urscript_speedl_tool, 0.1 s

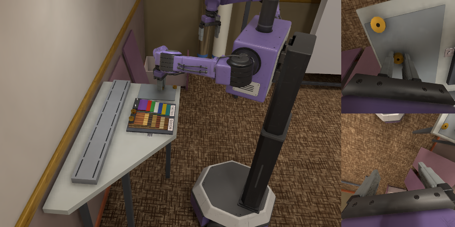R 233 677 1554, 0 100 0, -91 0 -42, 94. L -32 913 1378, 0 100 0, -44 0 -90, 25. Base. Camera 935, 1 63 78, 100 -2 0

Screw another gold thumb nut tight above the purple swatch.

speedl(in_tool([0.000, 0.000, 0.000, 0.00, 0.00, 0.00]), a=5) # right
rq_move(0) # right
speedl(in_tool([0.001, 0.022, -0.070, -0.01, 0.01, -0.10]), a=5) # left
rq_move(210) # left
set_base([0.000, 0.000, 0.00])
